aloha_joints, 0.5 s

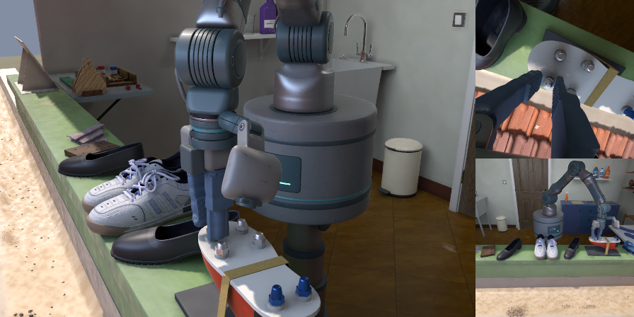R joints -19 43 94 -1 44 38, 593 188 146, -1 -1 -100, 33 95 -1, 24. Torso joints 327. Base. Camera 1060 598 470, -74 -59 -33, -62 79 -1
[-0.325, 0.752, 1.634, -0.010, 0.761, 0.664, 0.26, 0.327, 0.000, 0.000, 0.000]

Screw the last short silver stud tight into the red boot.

[-0.321, 0.729, 1.681, 0.003, 0.739, -0.550, 0.26, 0.327, 0.000, 0.000, 0.000]
